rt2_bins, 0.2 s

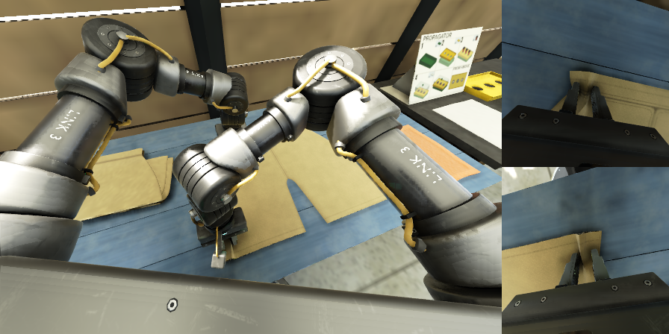R 240 80 815, -12 -6 -99, -42 91 0, 23. L 648 141 818, 38 18 -91, 42 -91 0, 24. Base. Head 5 52. Camera 123 7 1312, 61 5 -79, 9 -100 0

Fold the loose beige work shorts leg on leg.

0 129 126 128 128 130 128 210 128 126 129 128 127 128 212 128 128 128 128 128
